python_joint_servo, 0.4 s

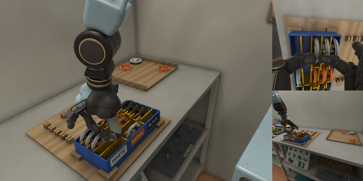R joints -36 24 -7 131 -4 15 26, 527 244 956, 18 3 -98, 98 12 18, 4, tips 0 -15 158, 30 94 176, 0 12 161, -30 94 177. Torso joints 551. Base. Camera 136 476 1339, 62 -62 -49, -73 -68 -5
arm.servo_j([-0.626, 0.427, -0.124, 2.283, -0.064, 0.262, 0.460])
arm.gripper.move(0.004)
arm.move_thumb(0.000, -0.015, 0.158)
arm.move_index(0.030, 0.094, 0.176)
arm.move_middle(0.000, 0.012, 0.161)
arm.move_ring(-0.030, 0.094, 0.177)
torso.move(0.551)
base.move(0.000, 0.000, 0.000)

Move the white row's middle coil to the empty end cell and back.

arm.servo_j([-0.624, 0.447, -0.122, 2.284, -0.063, 0.239, 0.461])
arm.gripper.move(0.000)
arm.move_thumb(0.000, -0.008, 0.154)
arm.move_middle(0.000, 0.000, 0.154)
